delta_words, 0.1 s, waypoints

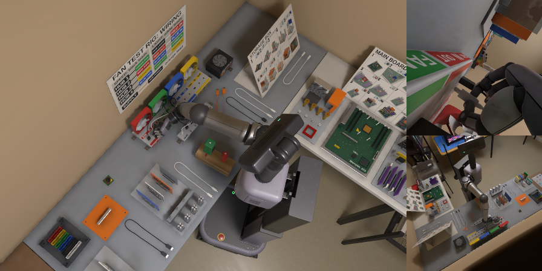R -185 1587 640, -91 41 7, -9 -2 -100, 1, tips 15 30 90, 15 48 92, 5 39 52, -8 37 46. Base. Camera 2443, 4 93 36, 100 -5 0

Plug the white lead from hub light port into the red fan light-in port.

R left 2 down 4 near 1 tipaway 0 close 1t502515491i504483488m500500500r500500500 B500500500
